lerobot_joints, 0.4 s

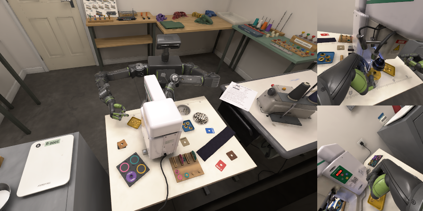R joints 81 76 -66 98 113 -25 61, 575 -297 856, 36 92 -17, 93 -37 0, 0, tips 21 44 80, 17 48 125, 6 44 74, -10 40 66, -22 39 60. L joints 107 19 -85 105 56 -63 128, 496 -127 831, 16 -76 -63, -98 -19 -2, 7, tips 18 -31 107, 18 -62 108, 6 -43 70, -10 -41 62, -21 -39 57. Torso joints 52. Base. Camera 1117 -191 1515, -67 10 -73, 10 99 4
{"right_j1.pos": 80.7, "right_j2.pos": 75.9, "right_j3.pos": -66.5, "right_j4.pos": 97.8, "right_j5.pos": 113.3, "right_j6.pos": -24.7, "right_j7.pos": 60.9, "right_grip.pos": 0, "right_thumb_x.pos": 21.0, "right_thumb_y.pos": 44.3, "right_thumb_z.pos": 80.2, "right_index_x.pos": 17.1, "right_index_y.pos": 48.2, "right_index_z.pos": 124.7, "right_middle_x.pos": 6.0, "right_middle_y.pos": 43.6, "right_middle_z.pos": 74.5, "right_ring_x.pos": -10.1, "right_ring_y.pos": 40.3, "right_ring_z.pos": 66.3, "right_little_x.pos": -22.4, "right_little_y.pos": 38.6, "right_little_z.pos": 59.6, "left_j1.pos": 107.3, "left_j2.pos": 18.5, "left_j3.pos": -84.5, "left_j4.pos": 105.1, "left_j5.pos": 56.3, "left_j6.pos": -62.9, "left_j7.pos": 127.7, "left_grip.pos": 7, "left_thumb_x.pos": 17.6, "left_thumb_y.pos": -30.5, "left_thumb_z.pos": 106.9, "left_index_x.pos": 17.9, "left_index_y.pos": -61.6, "left_index_z.pos": 107.8, "left_middle_x.pos": 6.3, "left_middle_y.pos": -43.2, "left_middle_z.pos": 70.3, "left_ring_x.pos": -9.9, "left_ring_y.pos": -40.8, "left_ring_z.pos": 62.5, "left_little_x.pos": -21.0, "left_little_y.pos": -39.2, "left_little_z.pos": 56.8, "t1.pos": 52.4, "forward.pos": 0.0, "left.pos": 0.0, "turn_left.pos": 0.0}

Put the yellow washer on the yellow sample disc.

{"right_j1.pos": 80.8, "right_j2.pos": 75.9, "right_j3.pos": -66.5, "right_j4.pos": 97.8, "right_j5.pos": 113.2, "right_j6.pos": -24.7, "right_j7.pos": 61.0, "right_grip.pos": 0, "right_thumb_x.pos": 20.5, "right_thumb_y.pos": 44.3, "right_thumb_z.pos": 80.4, "right_index_x.pos": 17.1, "right_index_y.pos": 48.5, "right_index_z.pos": 124.9, "right_middle_x.pos": 6.1, "right_middle_y.pos": 43.3, "right_middle_z.pos": 75.3, "right_ring_x.pos": -10.1, "right_ring_y.pos": 40.3, "right_ring_z.pos": 66.3, "right_little_x.pos": -22.4, "right_little_y.pos": 38.6, "right_little_z.pos": 59.5, "left_j1.pos": 106.4, "left_j2.pos": 15.0, "left_j3.pos": -84.9, "left_j4.pos": 101.1, "left_j5.pos": 55.0, "left_j6.pos": -62.3, "left_j7.pos": 127.5, "left_grip.pos": 5, "left_thumb_x.pos": 17.6, "left_thumb_y.pos": -31.6, "left_thumb_z.pos": 106.2, "left_index_x.pos": 17.9, "left_index_y.pos": -59.4, "left_index_z.pos": 106.8, "left_middle_x.pos": 6.2, "left_middle_y.pos": -43.2, "left_middle_z.pos": 71.1, "left_ring_x.pos": -10.0, "left_ring_y.pos": -41.1, "left_ring_z.pos": 62.3, "left_little_x.pos": -20.6, "left_little_y.pos": -39.2, "left_little_z.pos": 56.8, "t1.pos": 52.4, "forward.pos": 0.0, "left.pos": 0.0, "turn_left.pos": 0.0}
